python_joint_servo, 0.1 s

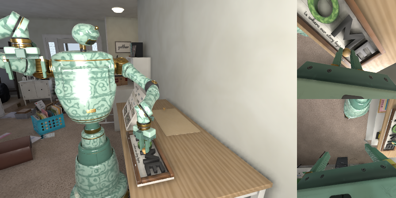R joints 127 58 -84 123 -110 137 -161, 331 -245 459, 0 -1 -100, 0 100 -1, 110. L joints 68 29 -74 70 -145 102 123, 550 215 90, -1 2 -100, 90 43 0, 24. Torso joints 368. Base. Camera 1157 -35 548, -87 39 -29, 41 91 -1
right.servo_j([2.209, 1.014, -1.468, 2.143, -1.913, 2.387, -2.813])
right.gripper.move(0.110)
left.servo_j([1.187, 0.507, -1.295, 1.218, -2.529, 1.772, 2.140])
left.gripper.move(0.024)
torso.move(0.368)
base.move(0.000, 0.000, 0.000)

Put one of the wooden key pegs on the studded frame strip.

right.servo_j([2.209, 1.014, -1.467, 2.143, -1.912, 2.387, -2.812])
left.servo_j([1.226, 0.352, -1.311, 1.042, -2.521, 1.751, 2.388])
left.gripper.move(0.000)
